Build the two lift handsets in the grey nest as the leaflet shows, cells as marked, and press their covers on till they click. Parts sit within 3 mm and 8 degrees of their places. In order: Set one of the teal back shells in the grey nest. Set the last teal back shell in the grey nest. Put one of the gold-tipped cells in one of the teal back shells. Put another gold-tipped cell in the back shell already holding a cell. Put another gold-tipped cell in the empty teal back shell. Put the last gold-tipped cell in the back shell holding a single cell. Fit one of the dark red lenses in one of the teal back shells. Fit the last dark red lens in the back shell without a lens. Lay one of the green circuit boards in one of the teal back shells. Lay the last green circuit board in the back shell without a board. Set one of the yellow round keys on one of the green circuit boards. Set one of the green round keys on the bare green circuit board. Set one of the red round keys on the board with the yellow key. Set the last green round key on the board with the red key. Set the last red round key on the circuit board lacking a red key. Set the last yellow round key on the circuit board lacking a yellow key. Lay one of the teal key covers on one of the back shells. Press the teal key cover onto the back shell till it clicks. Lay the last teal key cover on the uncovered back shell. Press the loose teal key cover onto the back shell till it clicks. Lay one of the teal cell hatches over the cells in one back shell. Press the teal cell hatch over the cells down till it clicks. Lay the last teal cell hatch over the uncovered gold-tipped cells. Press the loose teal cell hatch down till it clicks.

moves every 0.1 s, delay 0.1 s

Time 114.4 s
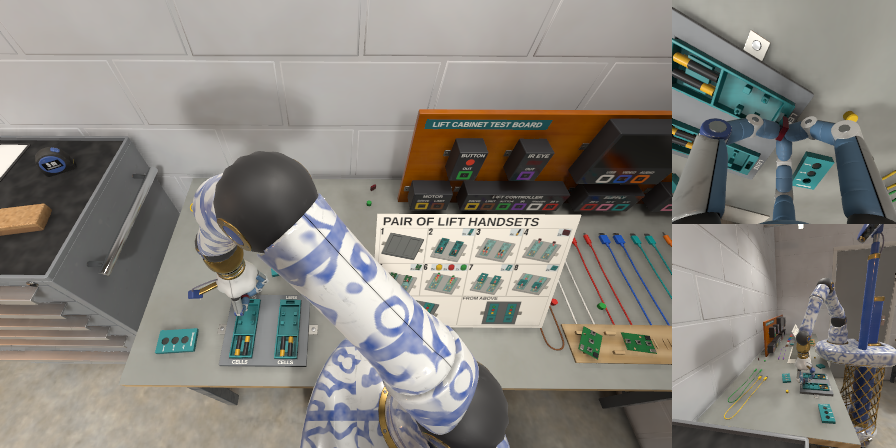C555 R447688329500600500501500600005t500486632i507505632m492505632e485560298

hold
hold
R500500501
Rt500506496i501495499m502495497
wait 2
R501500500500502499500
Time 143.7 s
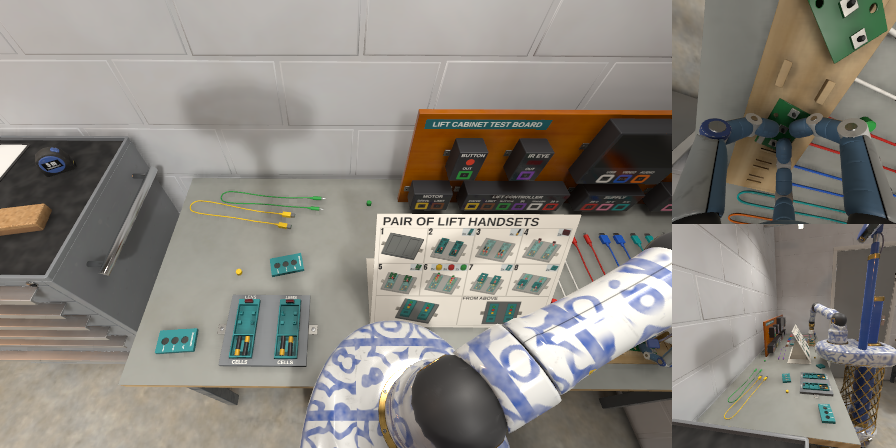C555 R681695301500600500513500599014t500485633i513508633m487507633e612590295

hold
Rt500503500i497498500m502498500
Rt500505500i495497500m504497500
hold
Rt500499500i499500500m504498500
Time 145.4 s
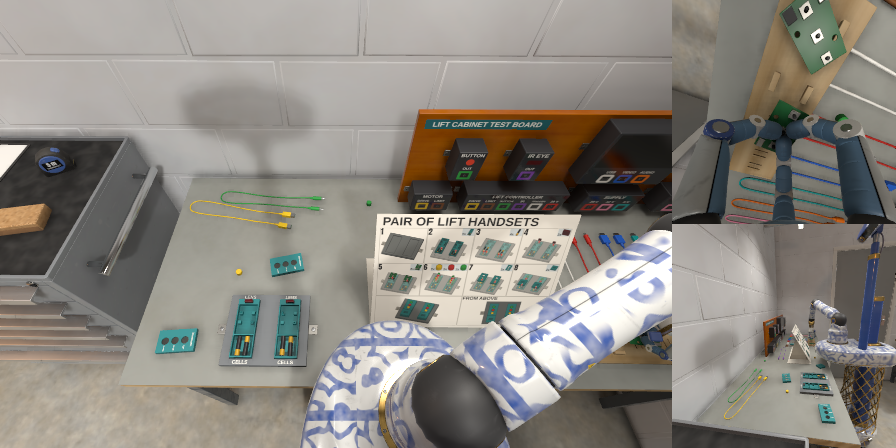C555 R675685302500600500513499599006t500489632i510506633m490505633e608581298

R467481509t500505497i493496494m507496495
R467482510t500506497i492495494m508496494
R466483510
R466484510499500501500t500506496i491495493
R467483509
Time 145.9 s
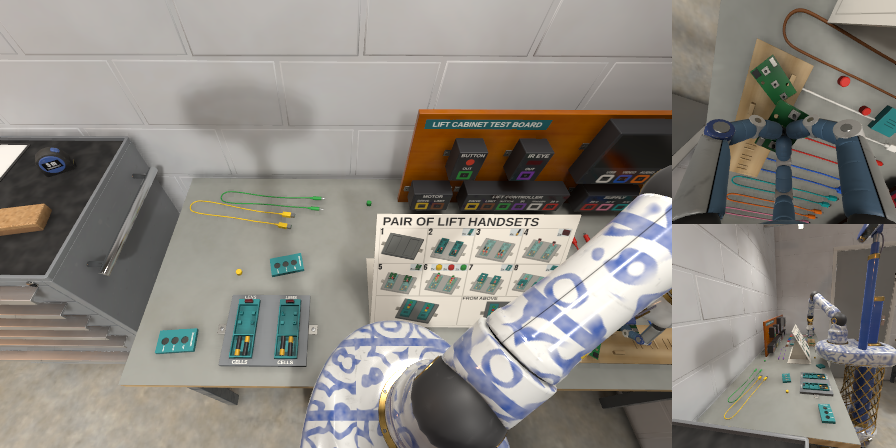C555 R658676308501600501514499599006t500489633i510506633m490505633e595564301

R467483510
R467483510
R466483510
R467483509
R467483509e472482499
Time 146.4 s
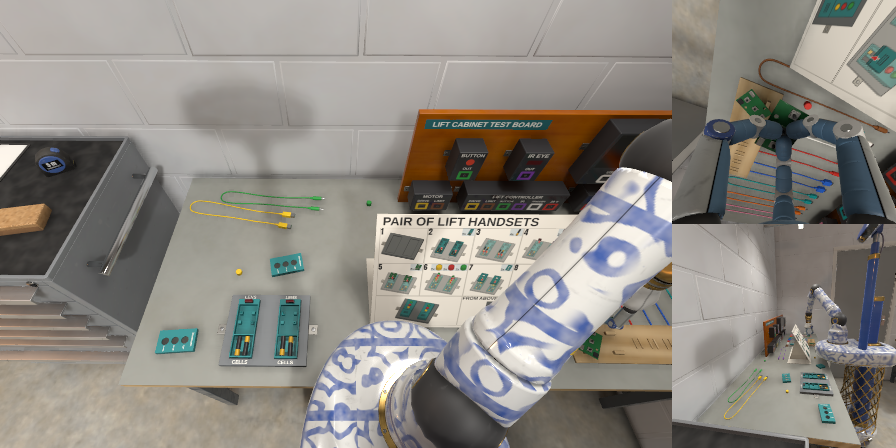C555 R640667313500600500514500599006t500489633i510506633m490505633e581552301

R467483510
R467484510
R467484509
R467483509t500505496i492495494
R467483510t500505497i493496495m507496495
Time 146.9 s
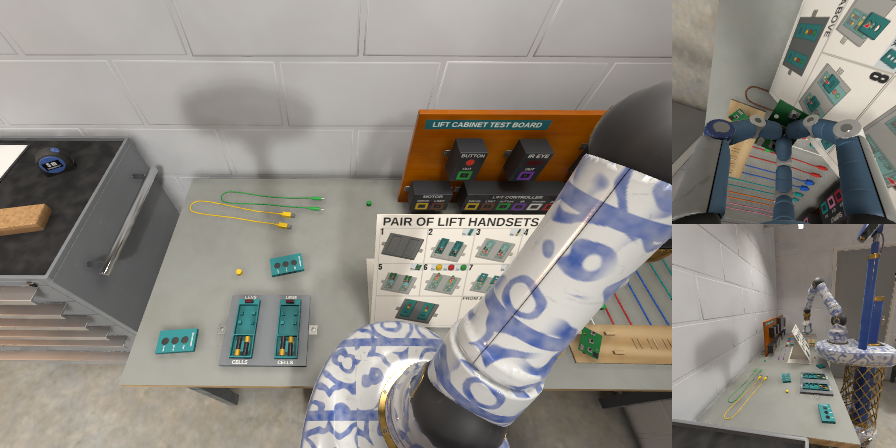C555 R622658318500600500514499599006t500489633i510506633m490505633e566543298

R467484510t500504497m506496495
R466484509499499500500t500505497m507496495
R467483509t500504497m506497495
R467483510i494496495
R467483510500500501500t500505497i493496495m507496495
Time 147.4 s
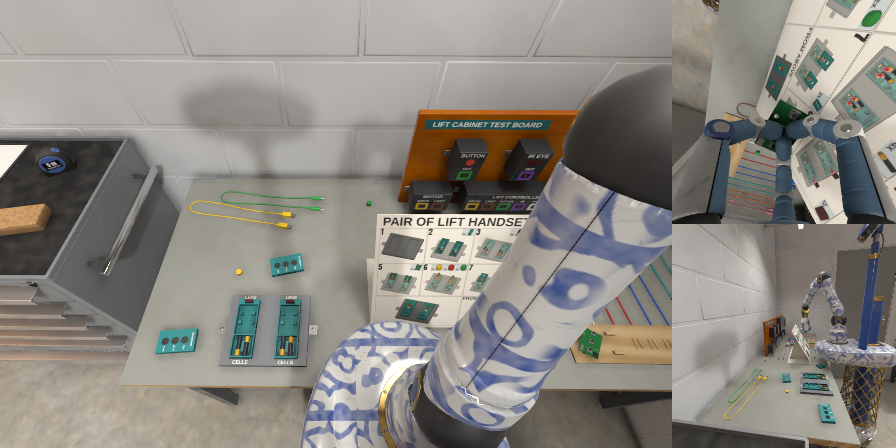C555 R605649323501600500513500599006t500489633i510506633m490505633e553536290

R467483510t500505496i492496494
R467483509500501501500t500505497i493496495
R467484509500503500500t500505496i492496494
R467484509500505500500t500506496i491495494m508495494
R467483510500506501500t500504498i494496496m506497496
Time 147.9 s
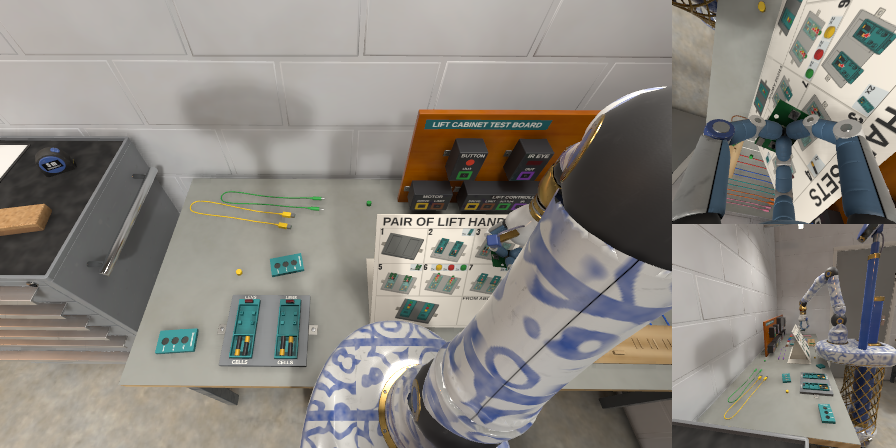C555 R587641329501600500516500599006t500489633i510506633m490505633e545531278

R467483510500508501500
R467484510500509501500t500505497i493496495m507496495
R467484510500509501500t500505496i492496494
R467484510500510501500t500506496i491495494m508495494
R467484510500511501500
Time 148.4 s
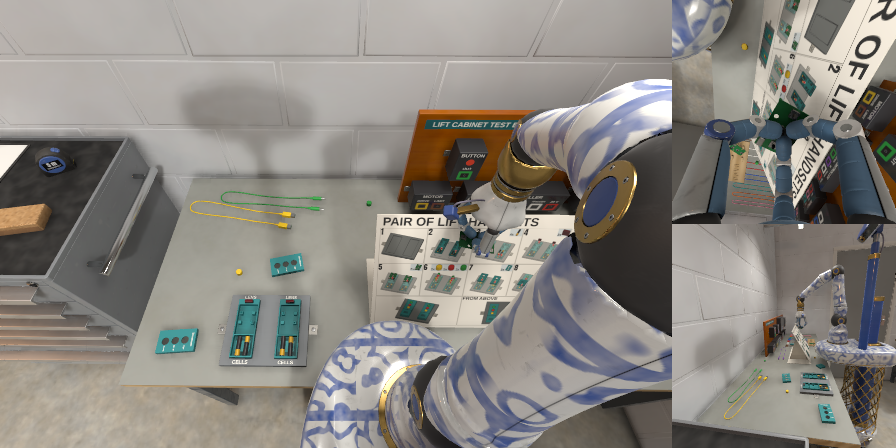C555 R569632334500600500531500595006t500489633i510506633m490505633e543530269

R466484509500511501500
R467483509500511501500
R467483508500512500500
R466484507501513500500
R466484506501513501500
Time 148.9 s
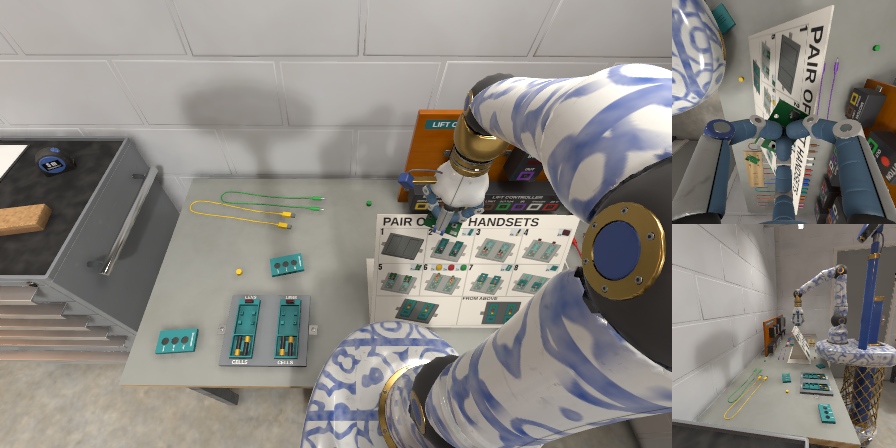C555 R551623339500600500551500586006t500489633i510506633m490505633e541529265

R466484503500513501500
R465485500500513501500
R464488497500514501500
R464493495500514501500
R464503495500514501500
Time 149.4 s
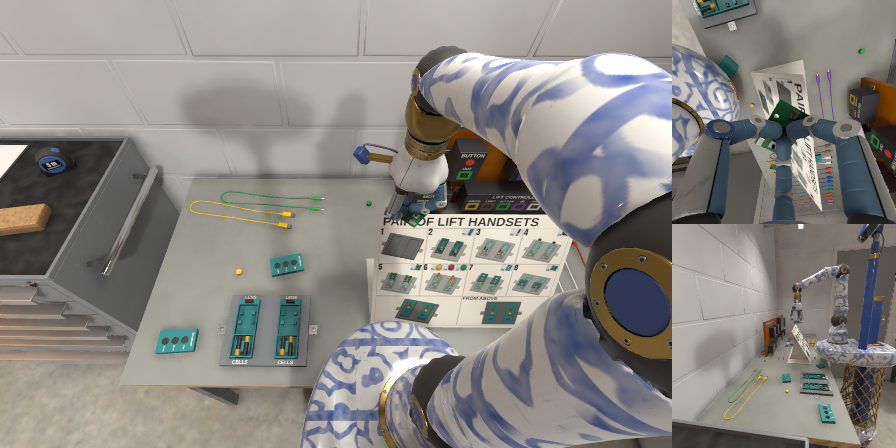C555 R532616340500600501571500571006t500489633i510506633m490505633e540529262

R466512495500514501500
R470521496500513501500
R475526495500513501500
R477529494500513501500
R478530493500514501500
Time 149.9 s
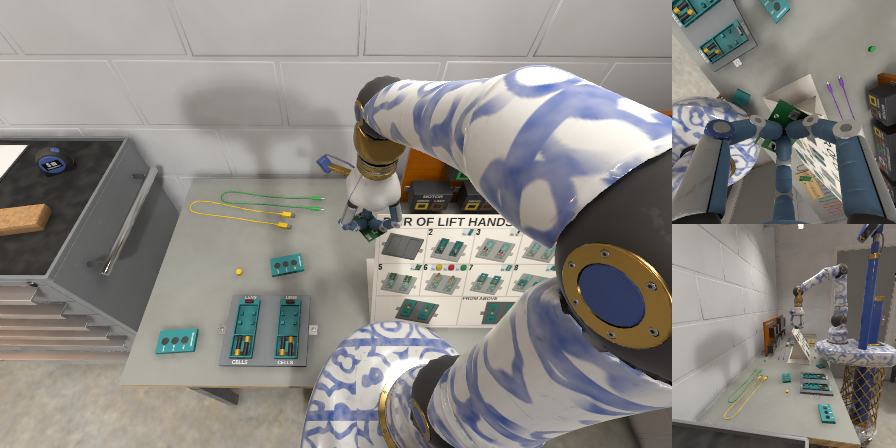C555 R516625337499600501586500551006t500489633i510506633m490505633e538529265

R479531491500513501500
R479530490500512501500
R480529490501512501500
R480529489501512501500
R480530489500512501500
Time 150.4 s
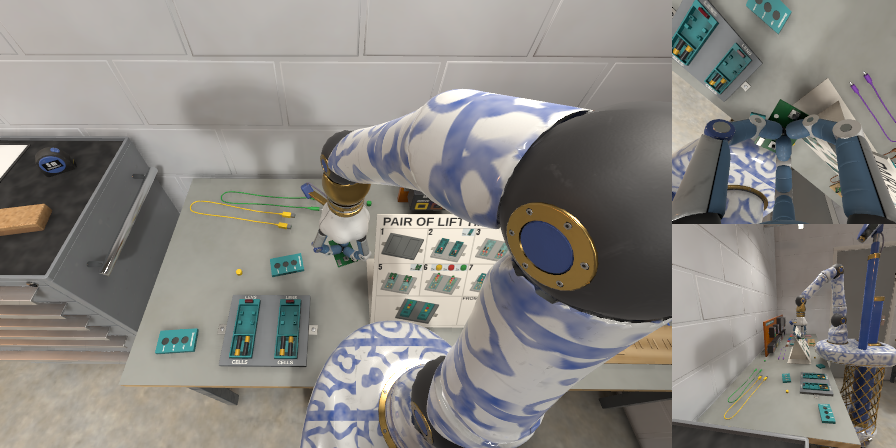C555 R505641333499600501596500529006t500489633i510506633m490505633e534530272

R479530489500511501500
R479530489500510501500
R480529489500509501500
R480530489500509501500
R481528490500508501500
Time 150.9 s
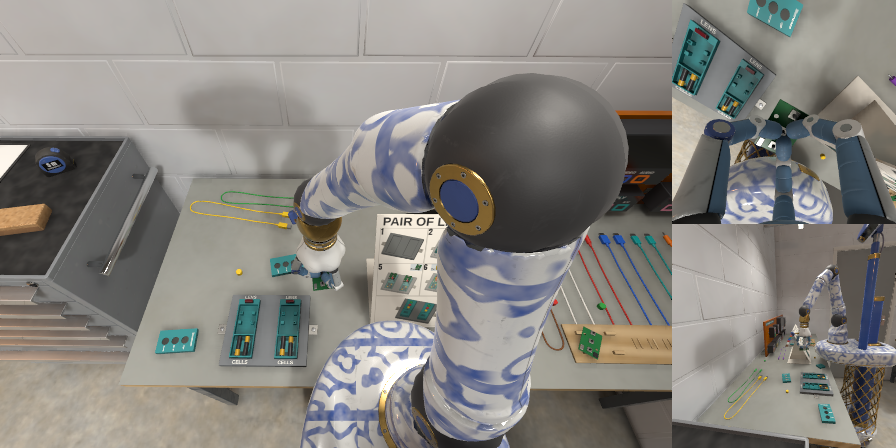C555 R493658327499600501599501510006t500489633i510506633m490505633e526533282

R488517493500505501500
R496505497
Rt500505496i493496494m507496495
Rt500504497i494497496m506497496
hold
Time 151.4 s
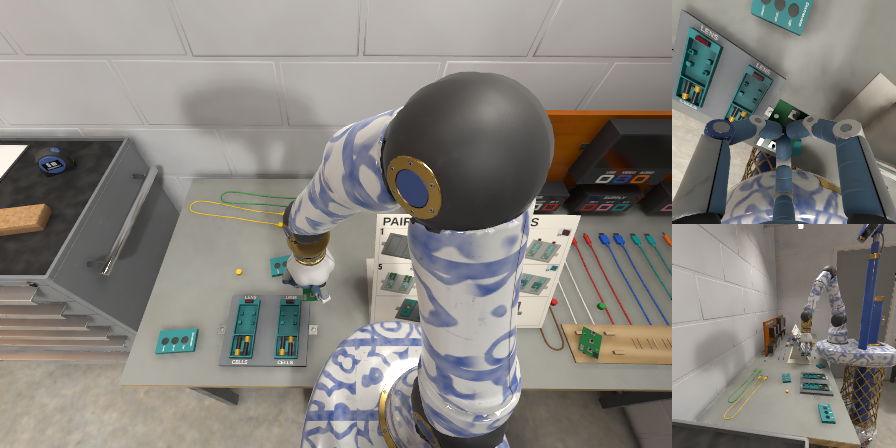C555 R489664325498600502600502504006t500489633i510506633m490505633e521535287

hold
R492512496500502500500
R483525491500505500500
R478531489
R479530489t500505497i493496495m507496495
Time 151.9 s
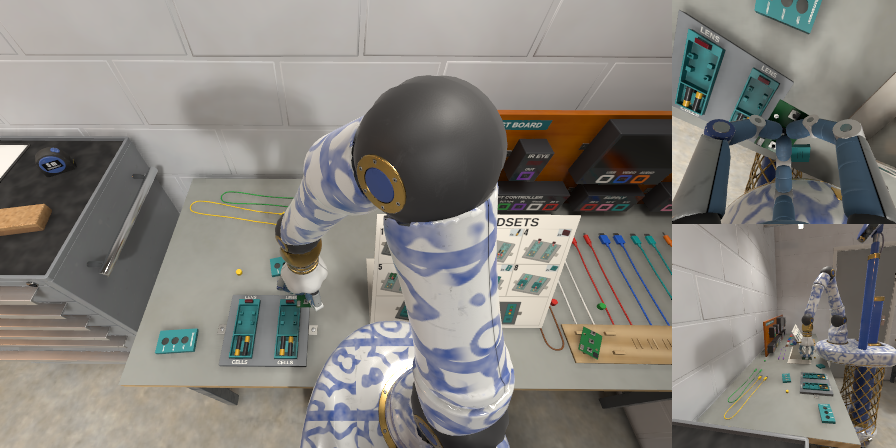C555 R485671322498600502600502500006t500489633i510506633m490505633e517538290

R481529489t500506496i492496494
R482528490m508495494
R485524491
R488519493
R493513496t500505496m507496494
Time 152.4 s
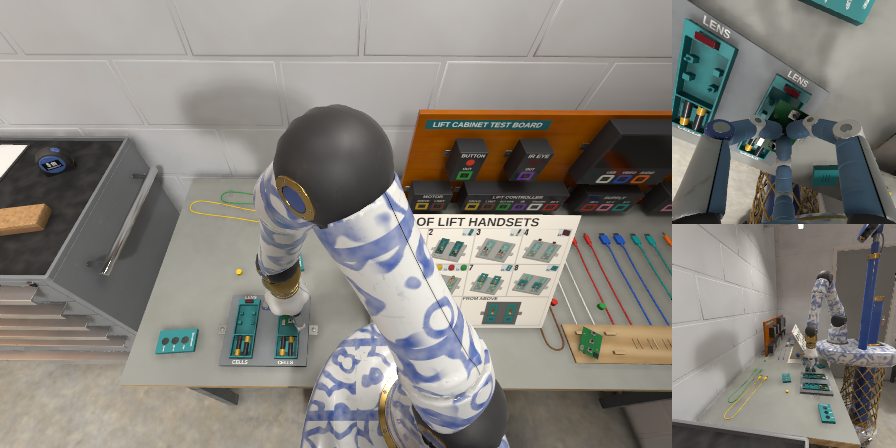C555 R475685318499600502600501500006t500489633i510506633m490505633e501547296

R497509499t500504497i494497496m506497496
hold
R500501500
hold
hold
hold
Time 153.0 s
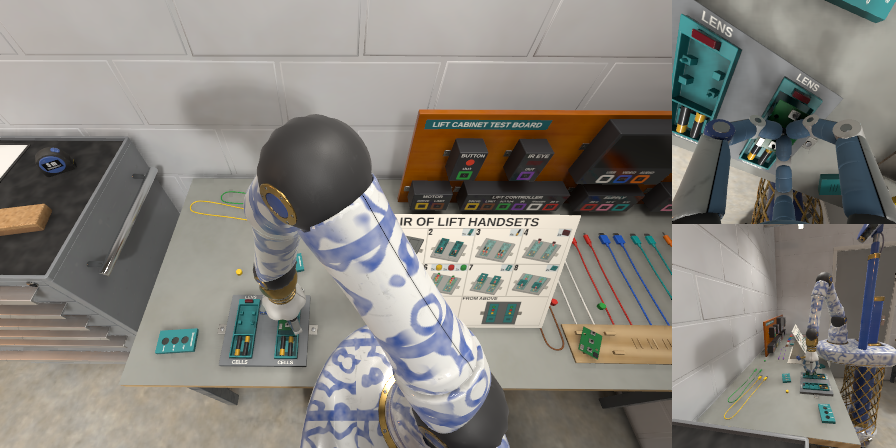C555 R474689317498600502600502500006t500489633i510506633m490505633e497550298

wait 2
R500500500500500501500
R500501500502500502500
R500503500
R500504500
R500504501
R500504500
